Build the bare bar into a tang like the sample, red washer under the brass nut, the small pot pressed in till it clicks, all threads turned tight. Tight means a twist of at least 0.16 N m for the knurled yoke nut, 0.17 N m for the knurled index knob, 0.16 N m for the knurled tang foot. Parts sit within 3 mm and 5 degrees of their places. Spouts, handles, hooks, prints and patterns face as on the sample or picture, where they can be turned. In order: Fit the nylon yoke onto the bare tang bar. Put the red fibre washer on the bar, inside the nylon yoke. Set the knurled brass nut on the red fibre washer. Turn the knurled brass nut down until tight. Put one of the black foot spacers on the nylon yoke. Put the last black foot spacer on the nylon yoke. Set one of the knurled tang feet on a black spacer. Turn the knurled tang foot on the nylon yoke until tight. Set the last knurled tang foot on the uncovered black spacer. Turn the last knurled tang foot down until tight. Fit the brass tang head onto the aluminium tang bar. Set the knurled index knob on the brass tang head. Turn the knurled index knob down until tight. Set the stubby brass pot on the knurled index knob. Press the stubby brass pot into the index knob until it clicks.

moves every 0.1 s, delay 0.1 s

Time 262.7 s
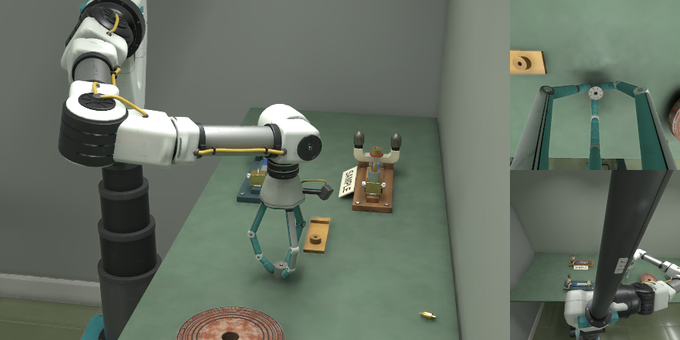C524 R512694576499600500438500422022t500484698i516509699m485509699e437604533

Rm520489492
Rt500513496
Ri481490493m520488492
hold
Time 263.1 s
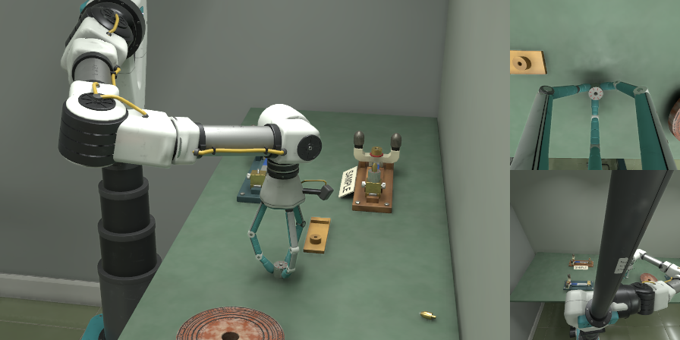C524 R512694576499600500438500422021t500484698i516509699m485509699e437604533

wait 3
R499498501
hold
hold
R499493502500499500500
R499488505500496500500
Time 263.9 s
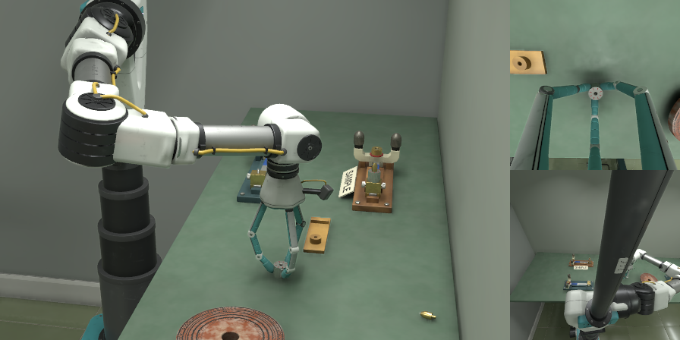C524 R512694576499600500438500422021t500484698i515509699m485508699e437604533

R498482515500486499500
R496479529500473499500
R493478547500456500500
R492480560500443500500m521489492e526508506
